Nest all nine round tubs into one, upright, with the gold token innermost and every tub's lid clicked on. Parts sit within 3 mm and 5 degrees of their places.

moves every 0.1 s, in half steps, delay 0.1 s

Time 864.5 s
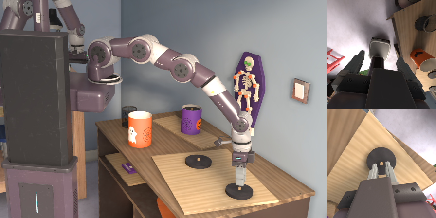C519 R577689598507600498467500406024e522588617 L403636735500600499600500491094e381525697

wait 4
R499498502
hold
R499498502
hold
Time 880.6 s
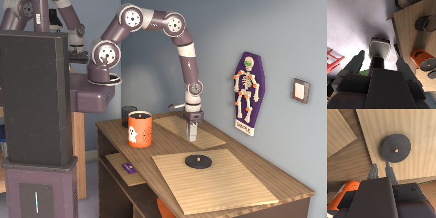C519 R536679667500600501527501404024e509556661 L403636735500600499600500491094e381525696

R533546441498520499500
R519536464498512499500
R506522484
R498508494499502498500
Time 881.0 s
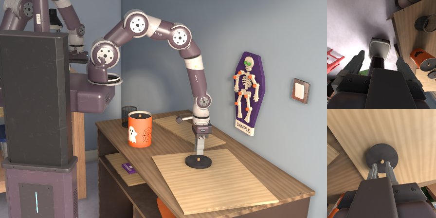C519 R543688657499600500515500401024e516566653 L403636735500600499600500491094e381525696

hold
hold
hold
hold
hold
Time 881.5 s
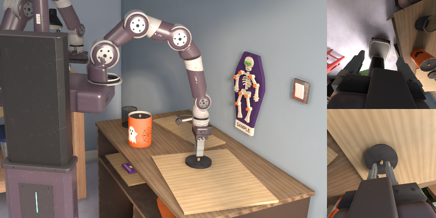C519 R543689656500600500514500401024e516567652 L403636735500600499600500491094e381525696

hold
R499512498
R499526498
R498530501
R498522501
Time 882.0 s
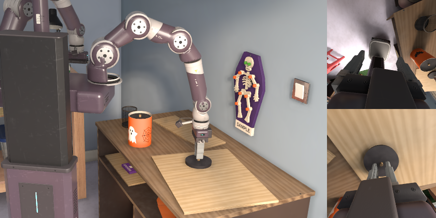C519 R543692656500600500514500401024e517570652 L403636735500600499600500491094e381525696

R498512499
hold
hold
hold
R499498498500500500476
